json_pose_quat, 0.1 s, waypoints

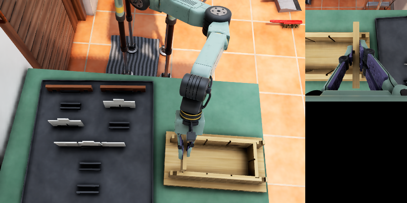R 894 187 161, 55 0 -83, 0 -100 -1, 11. Base. Camera 1089 78 1048, -38 -1 -93, -7 100 2
{"arm": {"position": [0.894, 0.187, 0.161], "rotation": [0.002, -0.957, 0.002, -0.289], "gripper": 0.011}, "base": [0.000, 0.000, 0.000]}

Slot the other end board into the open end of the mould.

{"arm": {"position": [0.894, 0.187, 0.157], "rotation": [0.002, -0.957, 0.001, -0.289], "gripper": 0.000}}
